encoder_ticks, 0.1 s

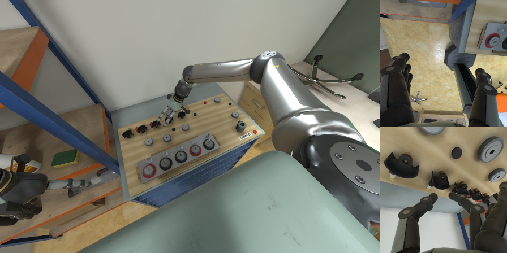R joints 87 38 -107 84 -46 3 9, 650 -147 953, 24 35 -91, -63 77 12, 21, tips 0 -21 145, 23 102 129, 0 18 146, -23 99 132. L joints 138 68 -129 142 -81 15 -111, 347 313 1105, 0 0 -100, 0 -100 0, 126, tips 0 76 145, 23 -74 147, 0 -74 147, -23 -74 147. Torso joints 834. Base. Camera 121 -31 1550, 52 -25 -81, -43 -90 0
3042,2479,832,3007,1521,2084,2155,21,0,-21,145,23,102,129,0,18,146,-23,99,132,3615,2824,582,3662,1123,2218,785,126,0,76,145,23,-74,147,0,-74,147,-23,-74,147,834,0,0,2048

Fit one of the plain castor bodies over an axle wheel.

3032,2471,828,2958,1533,2110,2122,22,0,-21,146,23,102,129,0,19,147,-23,103,128,3616,2825,582,3662,1122,2218,785,126,0,76,145,23,-74,147,0,-74,147,-23,-74,147,834,0,0,2048
